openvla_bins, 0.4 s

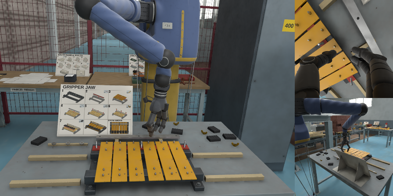R 38 161 1135, -13 95 30, 52 -19 83, 44, tips 0 -33 177, 15 32 178, -15 33 178. Base. Camera 607, 5 -95 -30

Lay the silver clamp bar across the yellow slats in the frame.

99 124 165 136 78 106 74 128 128 128 128 128 128 128 128 128 128 128 128
